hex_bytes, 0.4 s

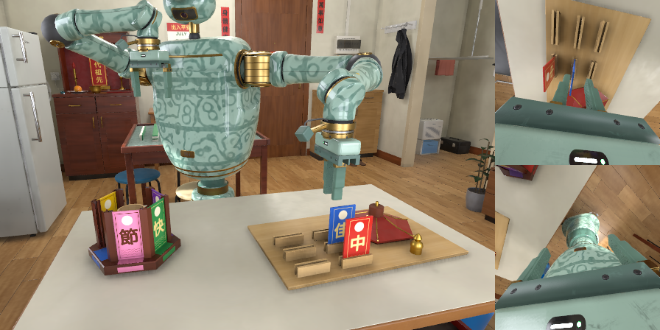R -286 67 1012, 0 100 0, -89 0 45, 110. L 182 253 669, -1 100 0, -23 0 97, 28. Base. Camera 403, 0 28 96, 100 0 0

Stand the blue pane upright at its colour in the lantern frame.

80080080080080080000071B7A98227F7814771BEC800800800
